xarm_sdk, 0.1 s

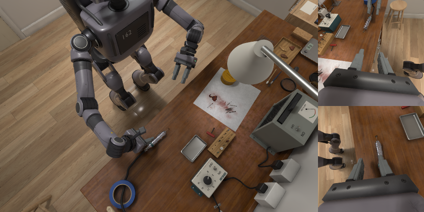R 558 -323 67, 9 64 -77, 100 -6 6, 44. L 484 -24 133, 28 -73 -62, -95 -13 -27, 42. Camera 738 -443 913, -27 29 -92, 72 69 1
right.set_servo_cartesian([558.4, -323.4, 66.7, 175.4, -39.8, 89.4])
right.set_gripper_position(394)
left.set_servo_cartesian([484.4, -23.7, 132.8, -156.4, -47.4, -100.0])
left.set_gripper_position(378)

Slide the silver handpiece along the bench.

right.set_servo_cartesian([511.8, -343.8, 80.7, 175.8, -40.0, 89.4])
left.set_servo_cartesian([484.3, -23.7, 133.2, -156.4, -47.4, -100.0])
